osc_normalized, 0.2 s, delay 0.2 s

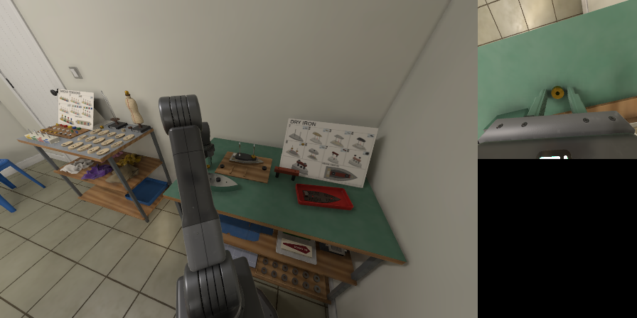R 664 -54 20, 0 0 -100, 72 -69 -1, 40. Camera -84 -25 603, 77 -23 -60, -28 -96 0

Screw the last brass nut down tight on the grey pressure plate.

[-0.003, -0.004, -0.001, -0.004, -0.011, 0.000, 0.99]
